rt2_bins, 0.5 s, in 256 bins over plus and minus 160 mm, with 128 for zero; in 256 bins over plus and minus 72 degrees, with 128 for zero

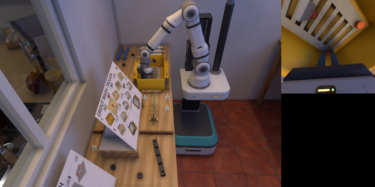R 123 -415 59, 15 -13 -98, 69 72 1, 17. Base. Camera 1245 -277 964, -73 -11 -67, -8 99 -8

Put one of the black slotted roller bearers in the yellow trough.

0 128 128 128 128 128 128 182 128 128 128
